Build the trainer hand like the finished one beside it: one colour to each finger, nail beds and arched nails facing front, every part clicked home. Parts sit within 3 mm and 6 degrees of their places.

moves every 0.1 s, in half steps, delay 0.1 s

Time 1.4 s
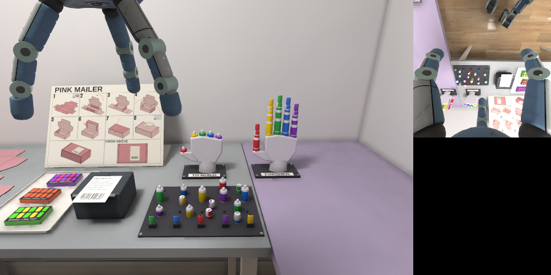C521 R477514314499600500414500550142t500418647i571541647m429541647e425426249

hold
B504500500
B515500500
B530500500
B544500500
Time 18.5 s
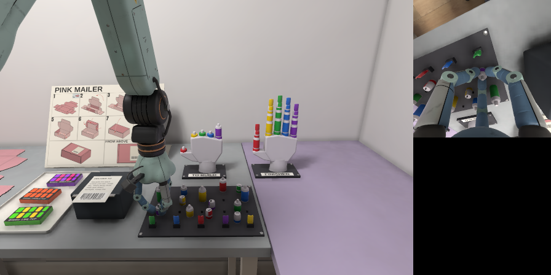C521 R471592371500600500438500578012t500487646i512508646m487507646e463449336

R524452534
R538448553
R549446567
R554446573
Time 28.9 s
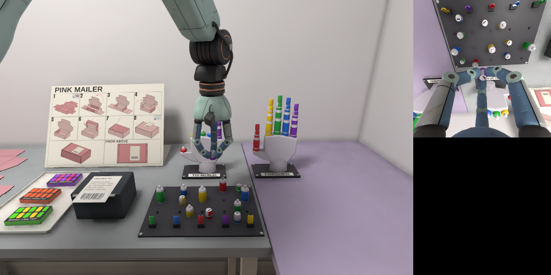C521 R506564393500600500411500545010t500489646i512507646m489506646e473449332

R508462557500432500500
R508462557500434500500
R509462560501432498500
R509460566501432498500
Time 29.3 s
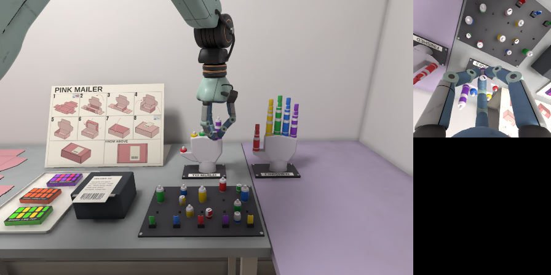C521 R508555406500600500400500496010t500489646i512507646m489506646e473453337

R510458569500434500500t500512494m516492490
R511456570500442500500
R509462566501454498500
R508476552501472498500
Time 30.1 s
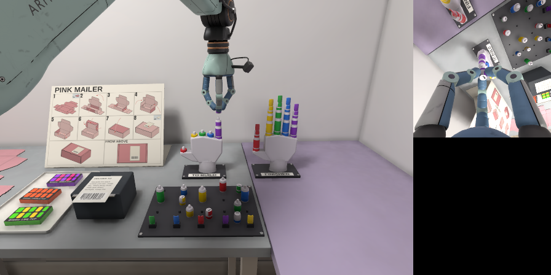C521 R510545426500600500413500450010t500489646i512507646m489507646e475465348

hold
hold
R500508503502502504500t500514492i481489487m519491488
R500516503502502507500t500515492i480488487
R500518503502502507500m520490487
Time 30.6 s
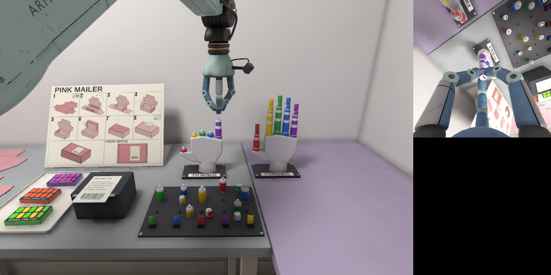C521 R510547426497600501413498451009t500489646i512507646m489507646e476466348

R499516502
R500514500500500500500
R500514500
R500518500
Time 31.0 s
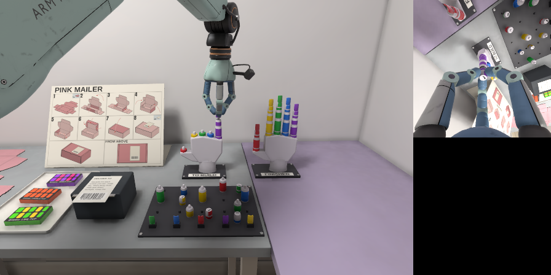C521 R510549426496600501413497451009t500489646i513507646m489507645e477467349

R500522500
R500524500
R500526500i480489487m518490489
R500520500
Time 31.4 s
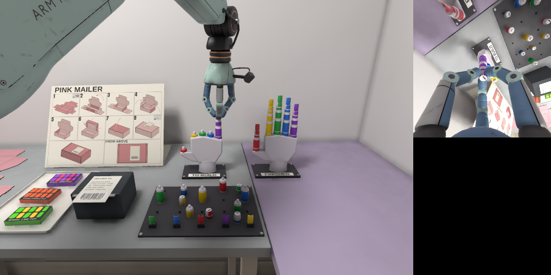C521 R510551426496600502413498451009t500489646i512507645m489507645e477467349

Rt500515492m519489488
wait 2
R500512500
R500504500
R500500500
R500498500
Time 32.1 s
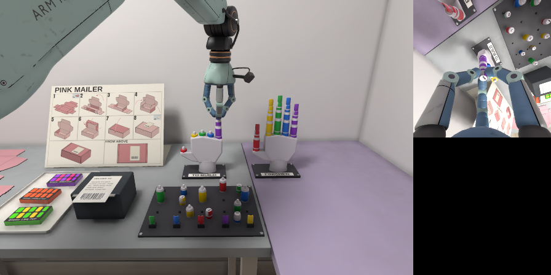C521 R510551426496600501413497451009t500489646i512507645m489507645e477467349

R500498500
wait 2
Rt500508496i490494495m510494495
Rt500500499i499500500m501500500
Rt500498500i502501500m498501500
Rt500496500i503502500m497502500
Rt500496500i503502499m497502499
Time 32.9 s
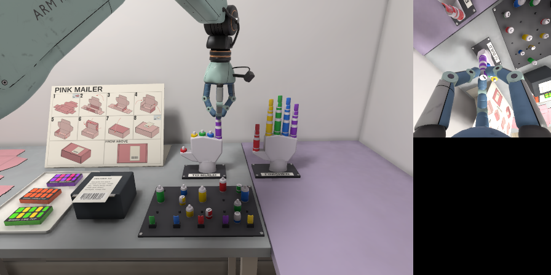C521 R510550426496600501413497451014t500487646i514508646m487508646e477467349

hold
Rt500497500i501500500m498501500
Rt500497500i500500501m498501501
R500494500i500500501
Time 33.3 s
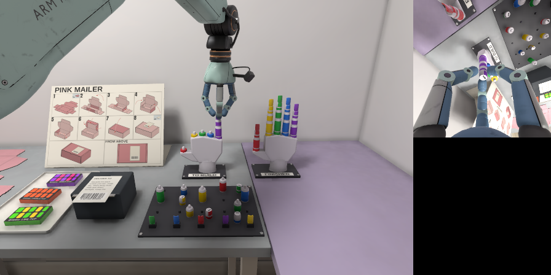C521 R510550426496600501413497451021t500482646i517509646m485509646e477467349

R500482500
R500472500m499500501
R500466500
R500470487500502500500i501500500
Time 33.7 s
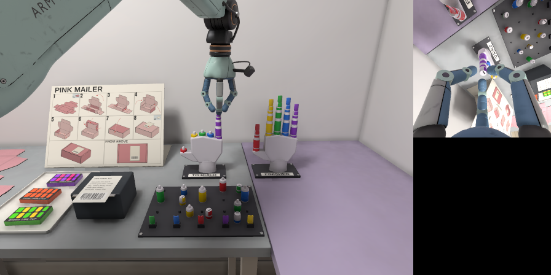C521 R510545426496600501413497451023t500481646i517509646m483510647e476466348

R500484467500506500500
R502508443500516500500
R502536423498528499500
R502556410498538499500
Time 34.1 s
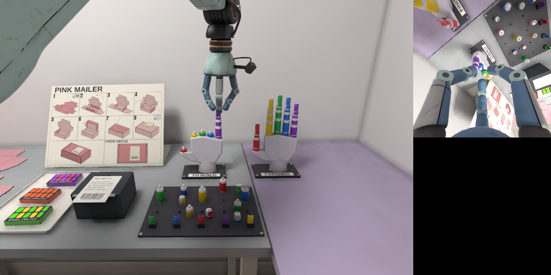C521 R511547415497600501407498462023t500481646i518509646m483510647e475457340

R501562409498546499500
R500562406498550499500
R500564406498554499500
R502564407498554499500
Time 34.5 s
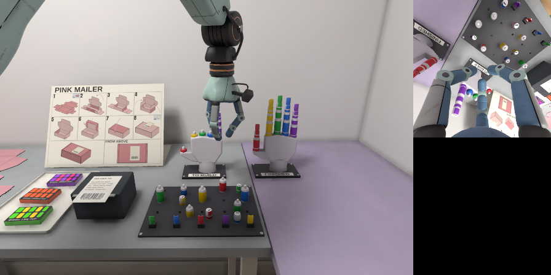C521 R511560395499600502400499498023t500481646i518510646m483510647e474449332

R501562409498554499500
R500564406497552500500
R500562406497548500500
R502562410497542500500
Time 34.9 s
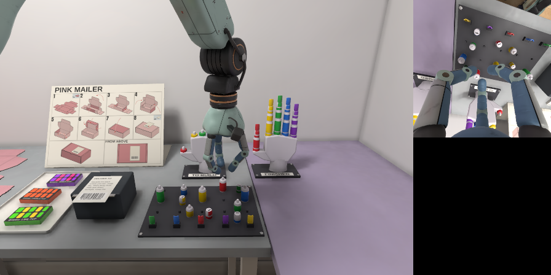C521 R511574374499600501407499536023t500481646i518510646m483510647e476447327

R502558417498534499500
R502552433498524499500
R501540457498512499500
R500526477
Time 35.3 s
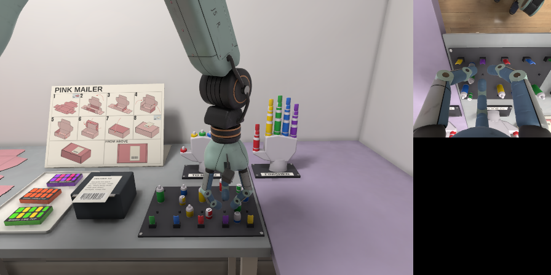C521 R511585360500600500415500553023t500481646i518510646m483510647e480448326

hold
hold
R500500500
hold
R500500500499502502500
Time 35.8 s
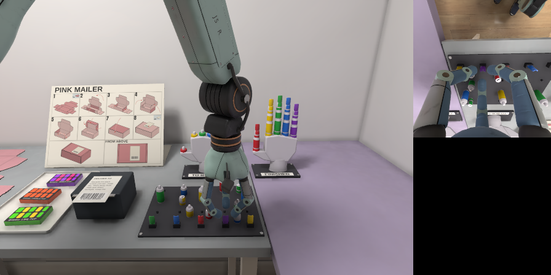C521 R511586359500600500415500553023t500481646i518510646m483510647e481448326

hold
R500500500500500500500
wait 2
R500512500
R499524502
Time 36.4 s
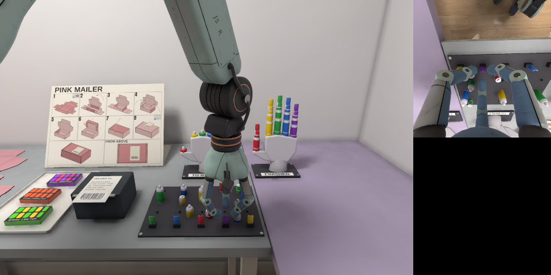C521 R511586359500600500415500553023t500481646i518510646m483510647e481449327

R499526502
R500522500
R500516500
R500508500
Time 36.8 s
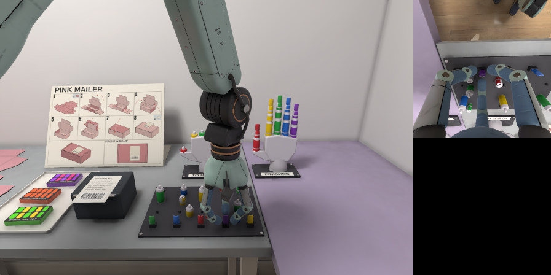C521 R511592359500600500415500553023t500481646i518510646m483510647e483452330

hold
hold
hold
Rt500504501i496498501m505497500
hold
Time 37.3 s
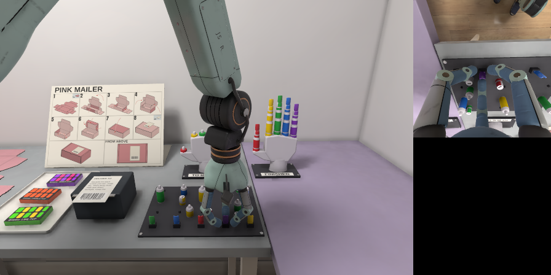C521 R511592359500600500415500553022t500481646i517509647m484509647e484452330

Rt500504500i495498500m505497499
Rt500506500i494497500m505497500
Ri494497500m505497500
Rt500505500i495497500
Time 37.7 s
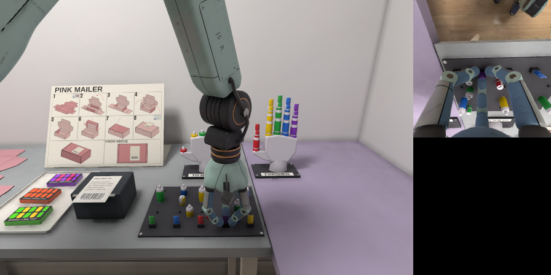C521 R511592359500600500415500553008t500488647i511506647m490506647e484452330

Rt500505500i494497500m505497500
Rt500505499i494497499m505497499
Rt500502499i496498498m504498498
Rt500505497i492496495m508495495
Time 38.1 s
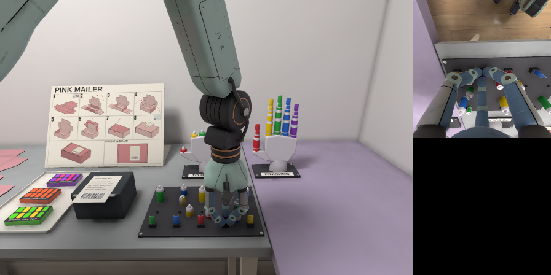C521 R511592359500600500415500553003t500491647i508505648m492505648e483452330

Ri492496494m509495494
Rt500505497m508496495
Ri493496496
hold
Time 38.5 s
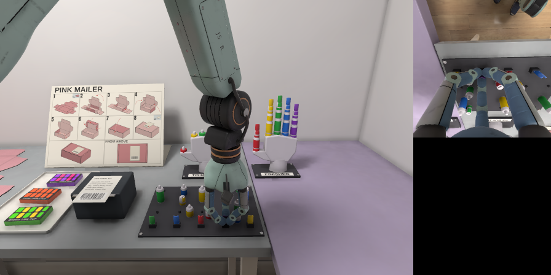C521 R511592359500600500415500553002t500491646i508504647m492504647e484452330

Ri493497496
hold
hold
hold
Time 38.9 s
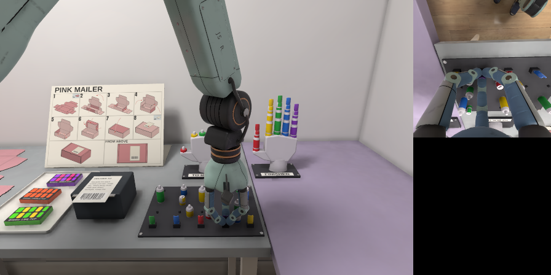C521 R511592359500600500415500553002t500491646i508504647m492504647e484452330

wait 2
R500486500
R500468503
R500454520
R498446542500498500500
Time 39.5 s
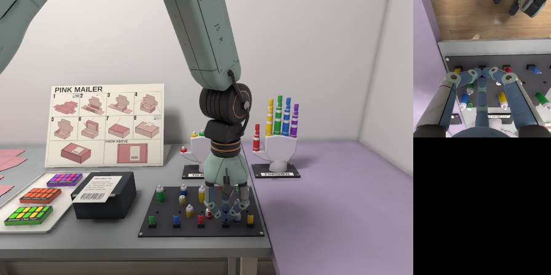C521 R511586361500600500416500554002t500491646i508504647m492504647e481449327

R499440566
R500436581
R498434587
R498432590
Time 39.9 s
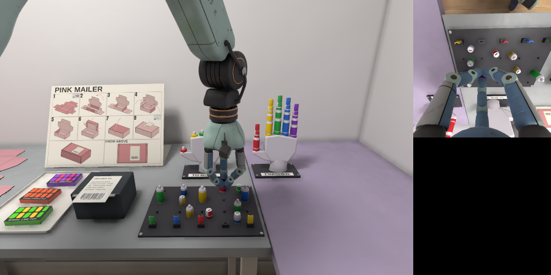C521 R511573377500600500415500553002t500491646i508504647m492504647e476447328

R498432590
R499434588
R499434588
R499434588
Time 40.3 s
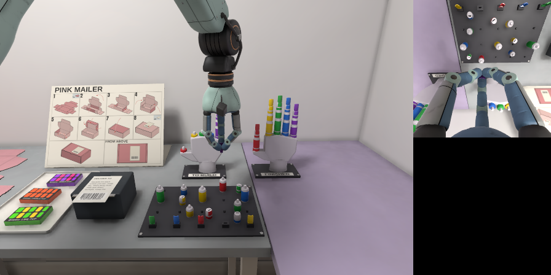C521 R511558396500600499415500553002t500491646i508504647m492504647e474449332

R499434591
R499436588
R500440581
R499448573
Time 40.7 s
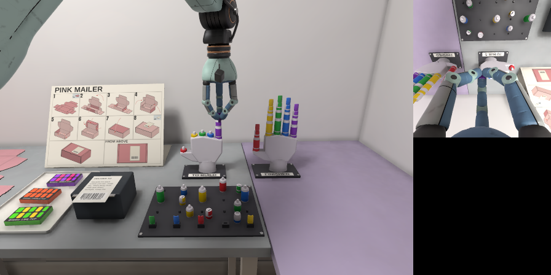C521 R510544415500600499415500553002t500491646i508504647m492504647e474456340

R500466558
R500484538
R500496520
hold
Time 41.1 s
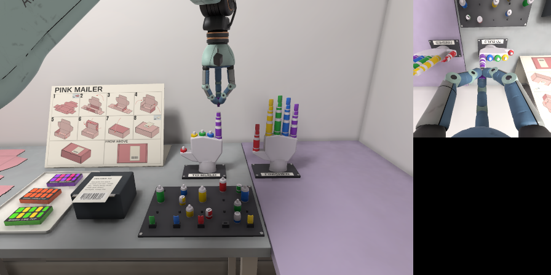C521 R510539424500600499415500553002t500491646i508504647m492504647e475463346

hold
R501500498
hold
Ri493498497m508495495
hold
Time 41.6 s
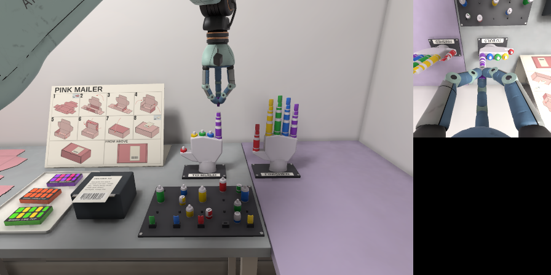C521 R510539424500600500415500553002t500491646i508504647m492504647e475463346

hold
R500510500500490500500t500507497i490496495m511493493
R500520500500482500500t499508496i489495494m512493492
R499520502
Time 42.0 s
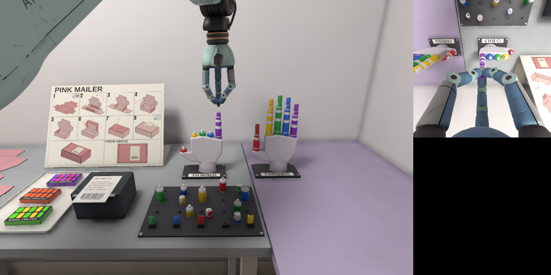C521 R510540424500600500412500548001t500491646i507504647m492504647e475463346

R500514500500496500500
R500510500
R500508500
R500508500
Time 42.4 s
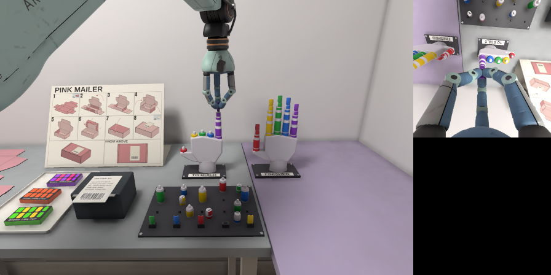C521 R510543424500600500411500545001t500492646i507504647m492504646e475464347

R500508500
hold
hold
hold
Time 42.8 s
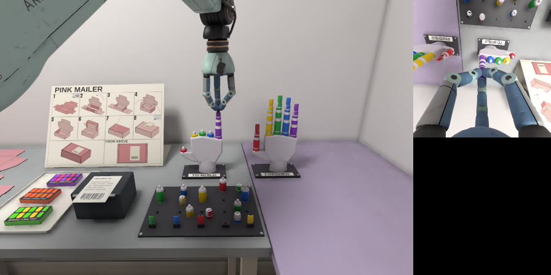C521 R510544424500600500411500545001t500492646i507504647m492504646e475464347

R500508500t499509495i488494493m514492491
R500514500t499509495i487494492m515492490
R500516500t499509495
R500514500m515492491
hold
